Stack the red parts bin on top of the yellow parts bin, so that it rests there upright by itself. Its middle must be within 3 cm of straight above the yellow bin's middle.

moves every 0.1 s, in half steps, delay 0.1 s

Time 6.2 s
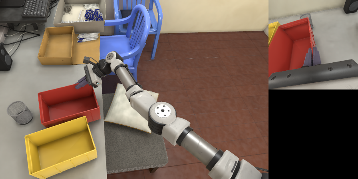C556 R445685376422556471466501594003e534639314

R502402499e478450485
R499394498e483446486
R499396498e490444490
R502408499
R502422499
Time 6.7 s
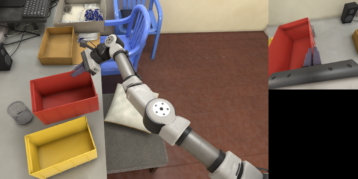C556 R445659376422556471466501594003e530626311

R502446499
R500464500
R500484500
R500492500495500503500
hold
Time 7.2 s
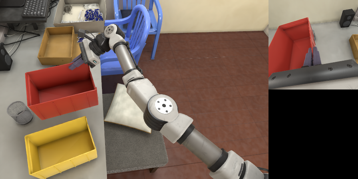C556 R445653376422555471466502594003e530622311

hold
R501496490
R500496479496500502500
R501496461
R503498443496502502500
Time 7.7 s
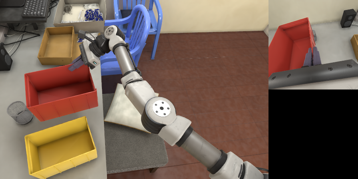C556 R446653370422555471466502594003e526622306

R502498421496502502500
R502498408495502503500
R501498399494502501500
R502498396494504501500e461490384
R503498398
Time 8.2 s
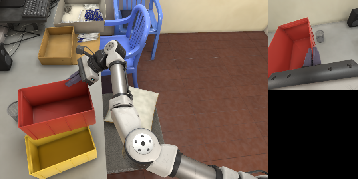C556 R446653349420554472469503595003e513621277

R503498402494502501500
R503504414
R500508429
R502516453
R503522476496500502500
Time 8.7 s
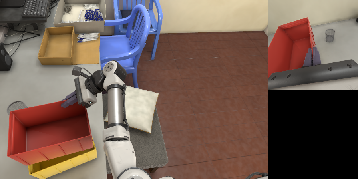C556 R447654329420553473470504595003e509622256

R502524492
R500520496
R500514500
R500510500
hold
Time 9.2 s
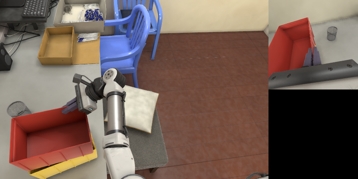C556 R447659328420553472470505595003e509625256

hold
hold
R499504498502500499511
R499502498502500499519
hold
hold
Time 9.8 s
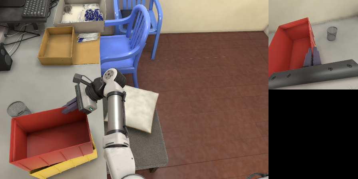C556 R447659328420553473470504595004e509625255

hold
R502498499500500500540
R505494502500500500540
R511488503500500500540
R520474507500500500540
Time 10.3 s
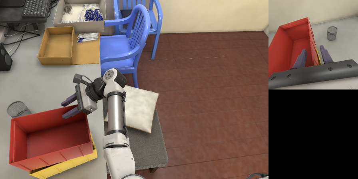C556 R448658328420553473470505595062e509624255

R531462510500500500540e501476506
R542450514500500500540e502466508
R547442515500500500535e503462510
R547440515e506446515
R542446514e509434513
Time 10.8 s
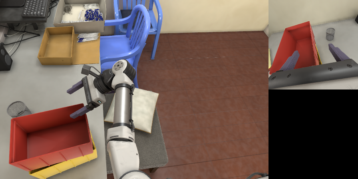C556 R457647331420553473471504596102e510615258

R531462510e510442510
R519478506e508462510
R508492502
hold
hold
